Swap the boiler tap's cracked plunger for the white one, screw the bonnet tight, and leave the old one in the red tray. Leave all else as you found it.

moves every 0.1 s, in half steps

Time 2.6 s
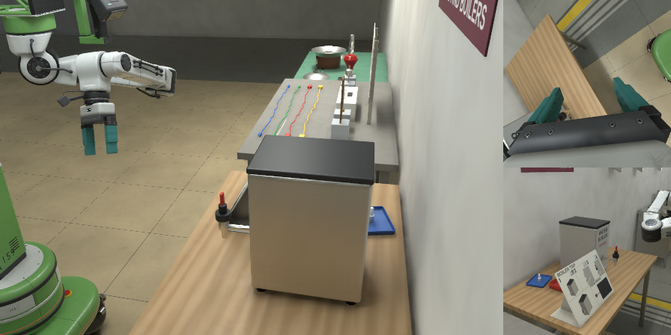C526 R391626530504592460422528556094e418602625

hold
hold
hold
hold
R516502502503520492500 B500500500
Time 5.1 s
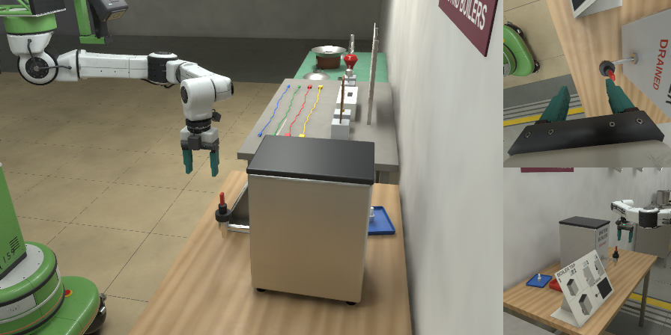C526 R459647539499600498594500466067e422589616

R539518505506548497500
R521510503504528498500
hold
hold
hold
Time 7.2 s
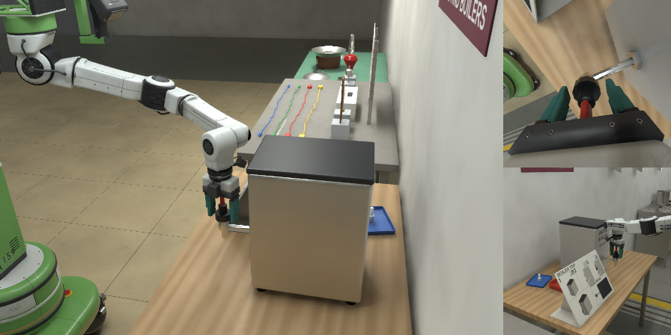C526 R471679531500600500587500450067e421604595

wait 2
R500496502500500500460
R500496502500500500460
R498498500500500500460
hold
R500500500500500500460
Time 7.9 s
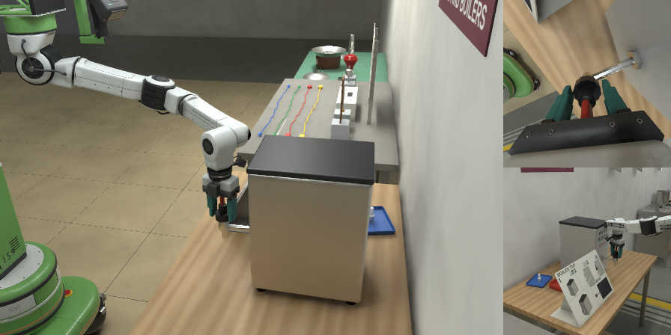C526 R471679531500600500587500450049e421604595

R500498500500500500460
R500498500500500500490
R500498500500500500490
R500498500500498500490
R500498500500484500500
R500498500500466500500
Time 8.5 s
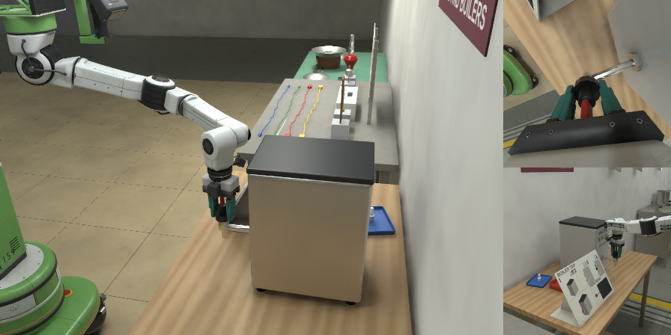C526 R471679531500600500590500457044e421604595

R500498502500444500500
R500498502500426500500e500498502
R498498502500406500500
R498498500500390502500
R498498500500384502500e498500500
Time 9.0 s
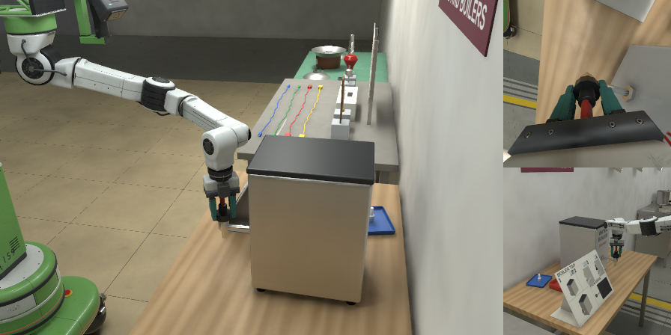C526 R471679531500600500593500536044e420605595

R498498500500382500500
R496498500500382500500
R496498500498382500500e500504504
R496498500498384500500
R496498500498384500500
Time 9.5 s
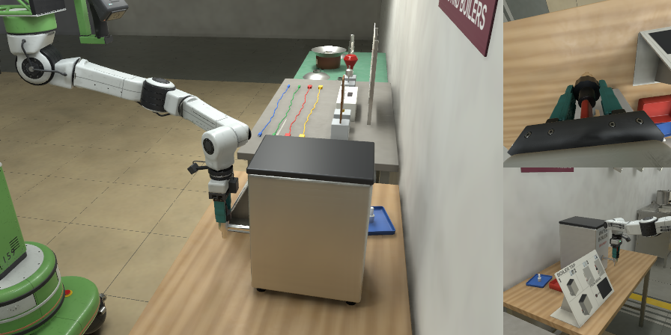C526 R471679532501600500511500599044e420605595

R496498499498382502500e498504502
R496498499498382500500
R496498499498384500500
R496498499498384500500e500504502
R496498497498382500500
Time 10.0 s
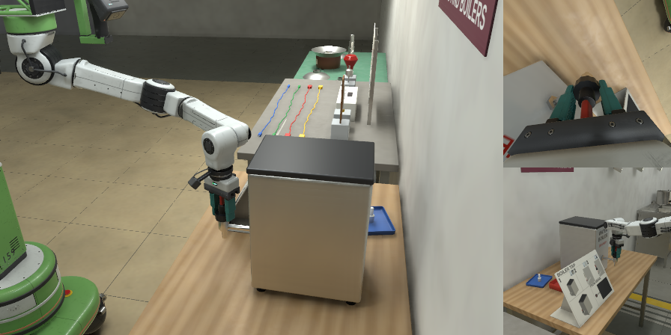C526 R471679532500600501417500556044e420606595

R496498497498382500500
R498498496498384500500
R498498496498392500510e498504502
R498500496498428498500
R500500496498476498500
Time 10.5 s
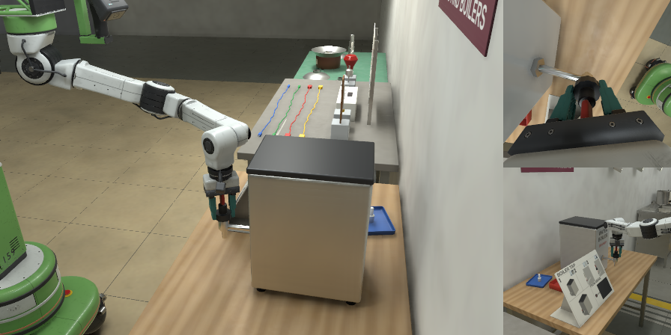C526 R471678532500600501403500474044e419608595

R500500496498538500500
R500500496498590500500
R500500496498614498500e504492501
R498500496498620500500
R498498498500620500500
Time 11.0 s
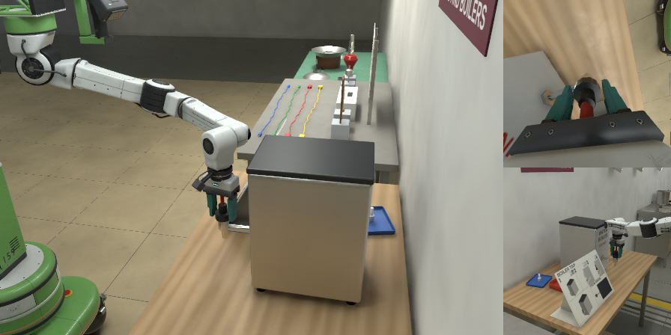C526 R471679532500600500417500556054e420607595

R500498498500618500500
R500498500500618500500e502492500
R500500500500618500500
R500500500500616500500
R498500500500616500500e502494502
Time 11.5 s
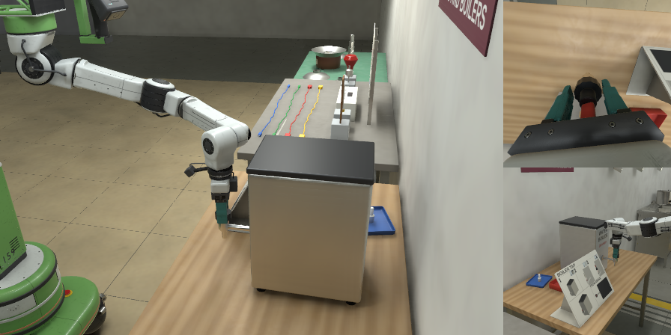C526 R471679531500600500511500599054e420606595

R498498500500618500500
R500498500500618500500
R500500500500616500500e502494498
R500500500500616500500
R500498500500618500500
